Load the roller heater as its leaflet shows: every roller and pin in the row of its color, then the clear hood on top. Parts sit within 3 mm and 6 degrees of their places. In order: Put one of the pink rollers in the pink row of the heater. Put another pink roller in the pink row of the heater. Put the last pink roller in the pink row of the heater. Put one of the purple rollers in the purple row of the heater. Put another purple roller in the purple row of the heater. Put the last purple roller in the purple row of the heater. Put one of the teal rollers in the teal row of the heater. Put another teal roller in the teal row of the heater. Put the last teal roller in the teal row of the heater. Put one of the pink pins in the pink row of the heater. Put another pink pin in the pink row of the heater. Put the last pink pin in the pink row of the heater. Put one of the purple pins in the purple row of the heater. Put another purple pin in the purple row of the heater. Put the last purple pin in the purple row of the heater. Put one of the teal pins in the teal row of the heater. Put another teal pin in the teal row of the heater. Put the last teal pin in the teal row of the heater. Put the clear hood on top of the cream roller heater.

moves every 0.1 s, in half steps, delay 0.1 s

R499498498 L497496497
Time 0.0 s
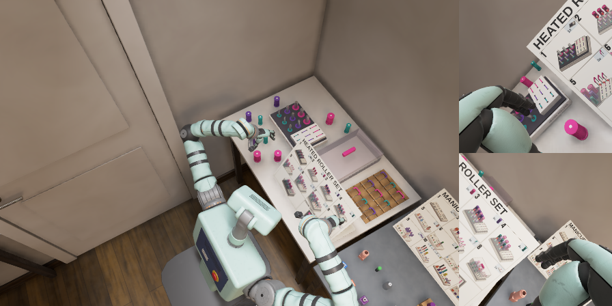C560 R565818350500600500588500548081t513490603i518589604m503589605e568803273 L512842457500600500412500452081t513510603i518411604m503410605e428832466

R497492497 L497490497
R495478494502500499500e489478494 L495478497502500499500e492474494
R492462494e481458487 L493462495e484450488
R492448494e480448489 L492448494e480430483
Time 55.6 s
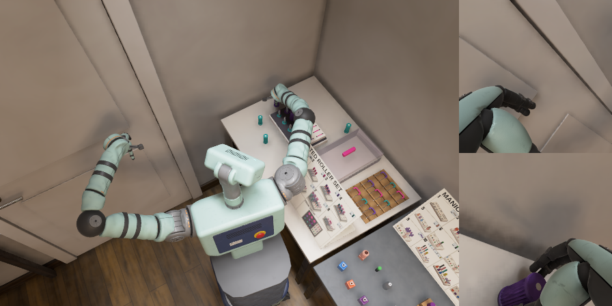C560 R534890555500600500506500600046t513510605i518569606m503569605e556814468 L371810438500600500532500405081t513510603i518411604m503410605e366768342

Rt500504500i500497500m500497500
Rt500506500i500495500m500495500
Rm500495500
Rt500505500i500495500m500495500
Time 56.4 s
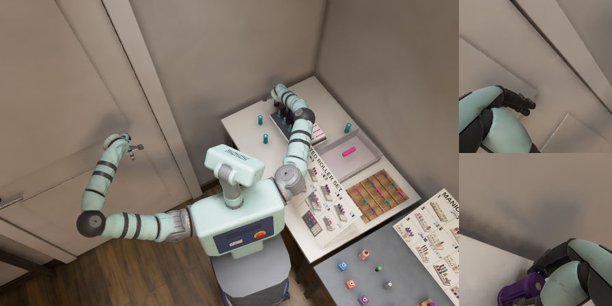C560 R534890555500600500506500600028t513519605i517559606m503560606e556814468 L371810438500600500532500405081t513510603i518411604m503410605e366768342

Rt500503499i500497499m500499499
Rt500509498i500495499m500498499
Rt501516497i500494498m500497499
Rt501512497i500495498m500497499
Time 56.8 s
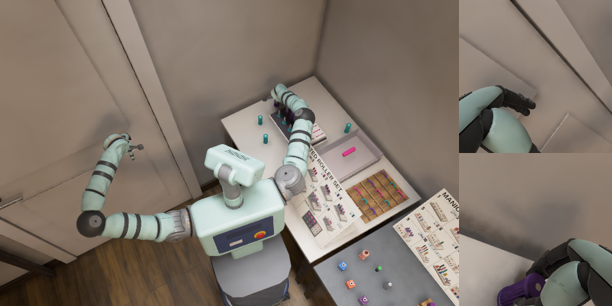C560 R534890555500600500506500600026t513520605i518557606m503559605e556814468 L371810438500600500532500405081t513510603i518411604m503410605e366768342

Rt501511498i500494498
R502492496500502500500t500510498
R506474491500504500500t500509498
R509454485500508500500
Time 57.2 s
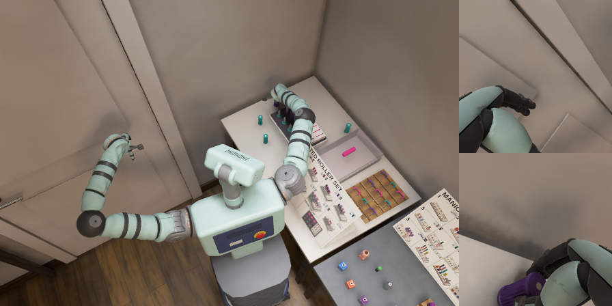C560 R534888554500600500507500600026t513520604i518558605m503559605e557812468 L371810438500600500532500405081t513510603i518411604m503410605e366768342

R510444482500510500500
R512440478500510500500t501511497i499492498m501496498
R519426469500514500500t501513497m501495499
R527412457498518501500t501514497i499491498
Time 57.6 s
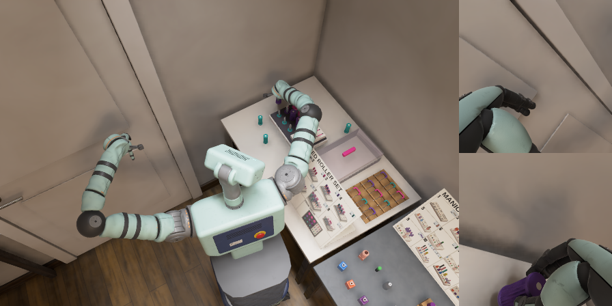C560 R537875550500600501516499599025t513520604i518557605m504559605e564801464 L371810438500600500532500405081t513510603i518411604m503410605e366768342

R538422443498520501500m500495499
R544446435498520501500
R535482447497516499500
R522510467497510499500
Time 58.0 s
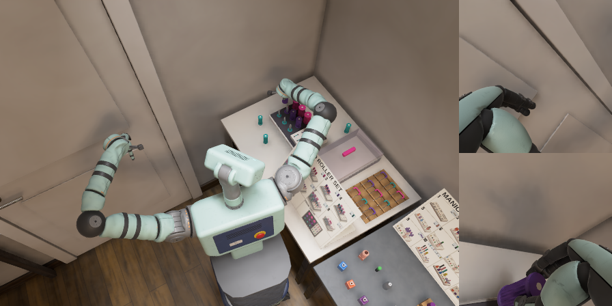C560 R545864538500600501529499596025t513521605i518557605m503559605e575791456 L372810438500600500532500405081t513510603i518411604m503410605e366768342

R512512485
R504504495
hold
R500496496500502500500
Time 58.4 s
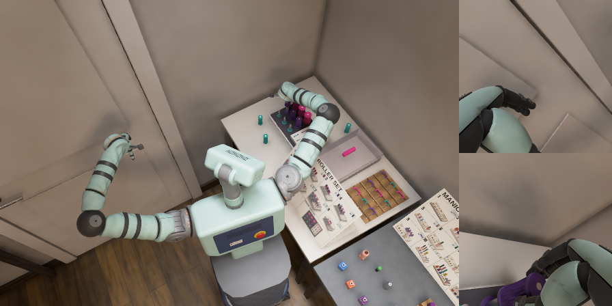C560 R546866536500600500531500595025t513521605i518557605m503559605e576791456 L371810438500600500532500405081t513510603i518411604m503410605e367768342

hold
hold
R499500498500500496500
R499506498499500491500
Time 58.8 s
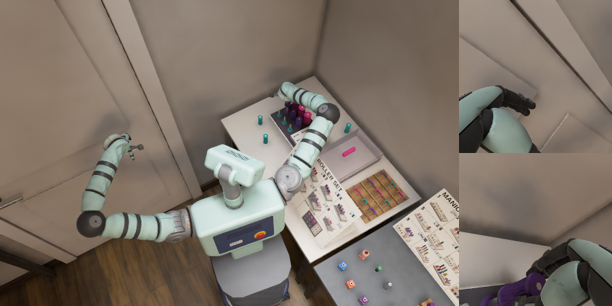C560 R546866536501600500532500595025t513521605i518557605m503559605e575791456 L372810438500600500532500405081t513510603i518411604m503410605e366768342

R499510498
R499514498
R501526497
R501536497
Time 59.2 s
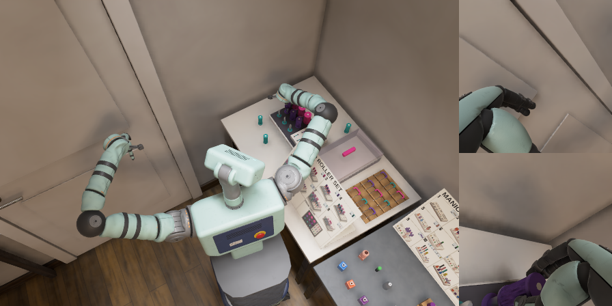C560 R546871536504600499532499595025t513521605i518557605m503559605e574793457 L371810438500600500532500405081t513510603i518411604m503410605e366768342

R501542497
R501540497
R499528498
R501514497t501510498i500493499m500496499
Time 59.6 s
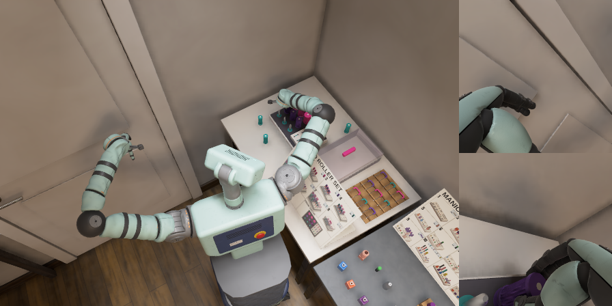C560 R546880536504600499532499595025t513521605i518557605m503559605e572797460 L372810438500600500532500405081t513510603i518411604m503410605e366768342

R501504497t500503499i500498499m500499499
Rt500499500i500501500m500501500
Rt500499500m500502500
Rt500499500i500502500m500502500
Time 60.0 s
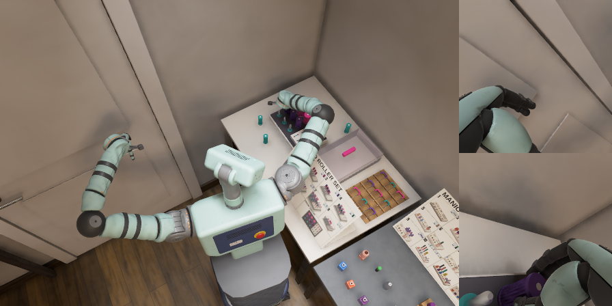C560 R546880536504600500532499595028t513519605i518559605m503560605e572798460 L372810438500600500532500405081t513510603i518411604m503410605e366768342

Rt500498500i500502500m500503500
Rt500494500i500506500m500505500
Rm500504500
Rt500496500m500502500
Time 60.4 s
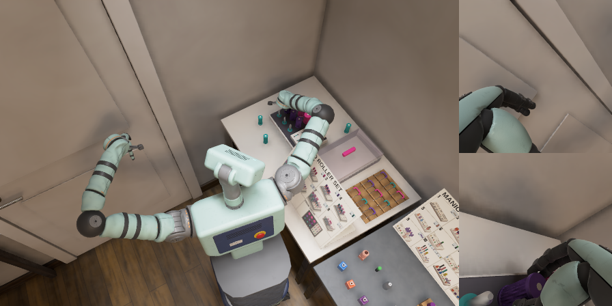C560 R546881536504600500532499595037t513515605i518564605m503565605e572798460 L371810438500600500532500405081t513510603i518411604m503410605e366768342

hold
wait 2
R503444498500510500500
R513400494502524499500e504448483
R553424476501536502500e523460473
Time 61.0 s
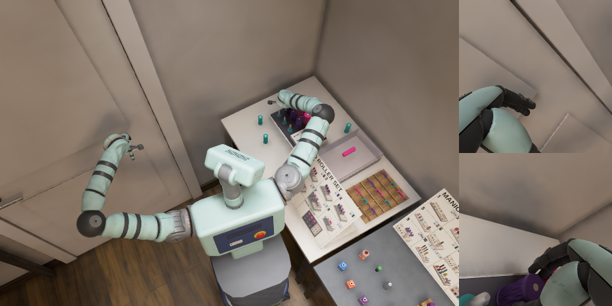C560 R547873536504600500537499593040t513513605i518565605m503565605e573792458 L372810438500600500532500405081t513510603i518411604m503410605e367768342

R595470459501544502500e538478467
R617494453500548500500e543490463
R621498452500550500500e543498463
R619498453500550500500
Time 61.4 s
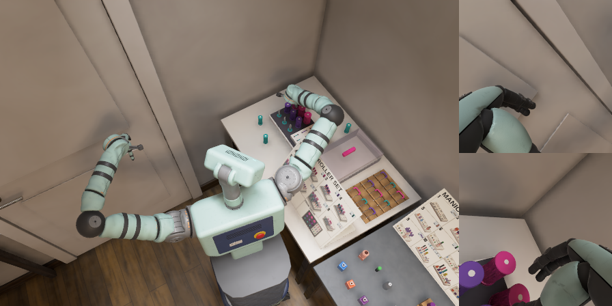C560 R567867528503600500565498576040t513513605i518565605m503565605e583789449 L371810438500600500532500405081t513510603i518411604m503410605e367768342

R619498453500550500500
R618500452500550500500
R620504451500550500500
R618508452500548500500
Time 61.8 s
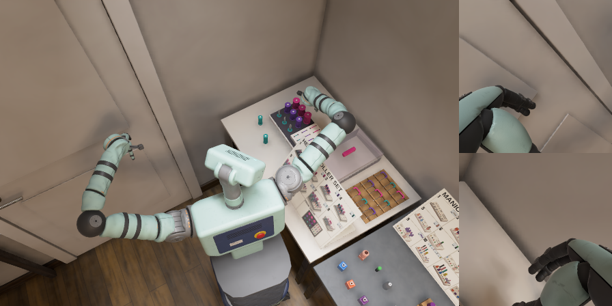C560 R593868518501600499589499547040t513513605i518565605m503565605e591791441 L372810438500600500532500405081t513510603i518411604m503410605e367768342

R617512453500548500500
R611518454502550499500
R596526461502548499500
R556540477500538500500
